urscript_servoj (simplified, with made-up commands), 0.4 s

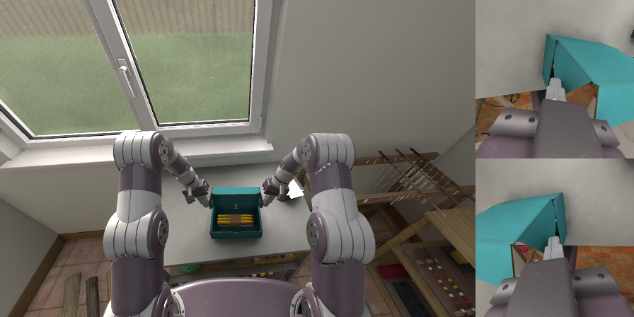R joints 1 43 7 99 28 43 -26, 458 -126 169, -12 33 -94, 2 -94 -33, 0. L joints 3 48 -5 107 30 41 -27, 454 138 170, -11 -33 -94, 2 -94 33, 0. Torso joints 793. Base. Camera 25 0 853, 72 0 -69, 0 -100 0
right: servoj([0.0242, 0.7423, 0.1142, 1.7266, 0.4929, 0.7564, -0.4568])
right: rq_move(255)
left: servoj([0.0553, 0.8297, -0.0885, 1.8743, 0.5157, 0.7240, -0.4752])
left: rq_move(255)
set_torso([0.793])
set_base([0.000, 0.000, 0.0000])

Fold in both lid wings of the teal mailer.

right: servoj([-0.0879, 0.8470, 0.0870, 1.6335, 0.2776, 0.8509, -0.1670])
left: servoj([-0.0587, 0.9171, -0.0958, 1.7804, 0.2908, 0.8062, -0.1697])
set_base([0.000, 0.000, -0.0001])
